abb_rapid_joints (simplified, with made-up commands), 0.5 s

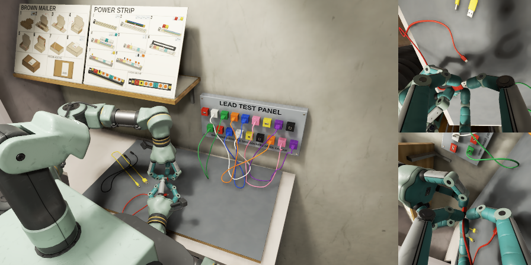R joints 37 4 -90 110 -29 -80 -73, 439 183 110, 86 51 8, 2 12 -99, 7, tips 0 -10 132, 11 6 134, -11 6 134. L joints 92 43 -94 108 -117 105 64, 459 194 111, -7 -5 -100, 85 53 -9, 13, tips 0 12 130, 15 -6 132, -14 -6 131. Torso joints 326. Base. Camera -52 -350 799, 66 50 -56, 57 -82 -6
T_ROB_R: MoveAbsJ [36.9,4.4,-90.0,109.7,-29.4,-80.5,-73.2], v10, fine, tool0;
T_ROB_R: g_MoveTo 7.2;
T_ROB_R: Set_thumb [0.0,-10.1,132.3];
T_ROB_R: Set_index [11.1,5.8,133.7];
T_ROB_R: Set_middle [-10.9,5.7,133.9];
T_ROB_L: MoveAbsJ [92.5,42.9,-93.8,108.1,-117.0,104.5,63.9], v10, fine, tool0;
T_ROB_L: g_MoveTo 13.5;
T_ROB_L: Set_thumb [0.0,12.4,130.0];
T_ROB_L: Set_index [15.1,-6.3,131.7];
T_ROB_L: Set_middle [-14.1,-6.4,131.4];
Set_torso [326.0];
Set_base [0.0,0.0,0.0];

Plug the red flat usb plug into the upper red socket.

T_ROB_R: MoveAbsJ [37.1,4.2,-89.9,109.6,-29.3,-80.3,-73.2], v10, fine, tool0;
T_ROB_R: g_MoveTo 0.0;
T_ROB_R: Set_thumb [0.0,-1.9,126.3];
T_ROB_R: Set_index [-4.1,-2.7,122.1];
T_ROB_R: Set_middle [3.4,-2.3,122.0];
T_ROB_L: MoveAbsJ [92.4,42.9,-93.8,108.1,-117.1,104.5,63.9], v10, fine, tool0;
T_ROB_L: g_MoveTo 0.0;
T_ROB_L: Set_thumb [0.0,11.7,129.7];
T_ROB_L: Set_index [7.7,-5.3,127.8];
T_ROB_L: Set_middle [-8.0,-4.8,128.2];
